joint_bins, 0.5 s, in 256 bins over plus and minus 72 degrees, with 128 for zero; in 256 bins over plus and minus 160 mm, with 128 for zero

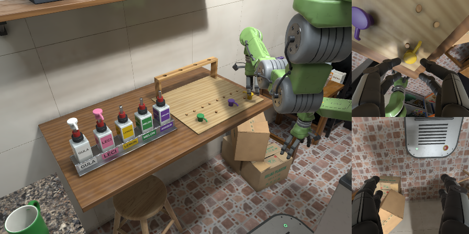R joints -3 -49 45 75 156 84 69, 252 -188 713, 0 0 -100, 0 100 0, 126, tips 18 -74 147, 18 74 147, -18 74 147, -18 -74 147. L joints -31 9 62 30 142 132 -68, 476 -91 967, -15 -12 -98, 61 -80 0, 39, tips 18 28 146, 18 -28 146, -18 -28 147, -18 28 146. Torso joints 794. Base. Camera -244 773 1584, 70 -41 -58, -53 -85 -3

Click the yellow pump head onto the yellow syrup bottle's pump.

128 128 128 128 128 128 128 255 128 128 128 128 128 128 128 128 128 128 128 128 128 128 125 129 130 124 130 23 128 118 128 128 138 128 128 138 128 128 118 127 128 128 128 128
